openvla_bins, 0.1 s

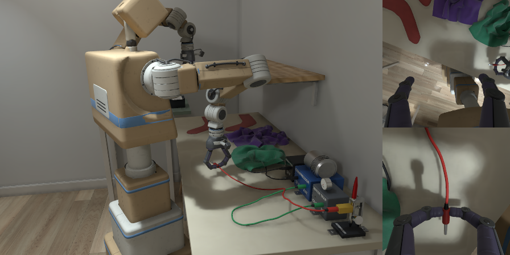R 107 168 1241, 5 95 31, -90 18 -40, 6, tips 0 -12 128, 0 11 128. L -11 -222 1455, 4 95 31, 50 24 -83, 126, tips 0 75 146, 0 -74 147. Base. Camera 581, -5 -95 -31

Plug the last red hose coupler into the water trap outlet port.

138 124 111 129 154 133 0 128 128 128 128 128 128 128 128 128 128 128 128 255 128 128 128 128 128 128 128 128 128
